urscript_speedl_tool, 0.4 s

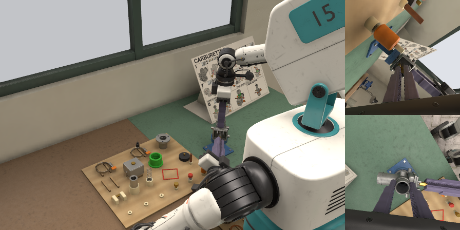R 189 772 1126, 0 100 0, -16 0 -99, 34. L 177 814 1049, 16 0 99, -76 -64 12, 7. Base. Camera 914, 0 55 83, 100 -1 0

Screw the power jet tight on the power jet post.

speedl(in_tool([0.000, 0.000, 0.000, 0.00, 0.00, 0.00]), a=5) # right
rq_move(255) # right
speedl(in_tool([0.000, -0.001, 0.001, -0.01, -0.01, 1.00]), a=5) # left
rq_move(254) # left
set_base([0.000, 0.000, 0.000])
